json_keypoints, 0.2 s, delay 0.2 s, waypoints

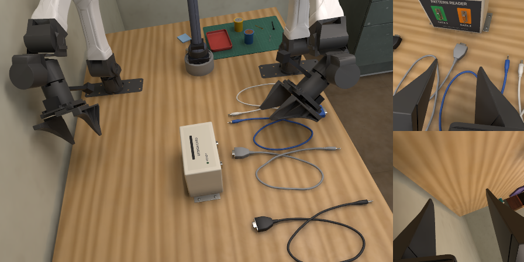R 367 -303 111, 60 22 -77, -8 97 22, 75. L 352 167 117, 36 -72 -59, -93 -21 -31, 58. Camera 906 24 709, -65 -5 -76, 4 99 -10
{"right": {"points": [295.4, -329.9, 203.0, 371.1, -349.6, 100.4, 363.9, -257.2, 121.3]}, "left": {"points": [307.9, 253.7, 187.5, 315.4, 158.8, 104.8, 387.6, 175.3, 129.1]}}

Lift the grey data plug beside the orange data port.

{"left": {"points": [339.8, 229.4, 191.1, 335.7, 132.8, 110.0, 409.5, 141.1, 133.9]}}
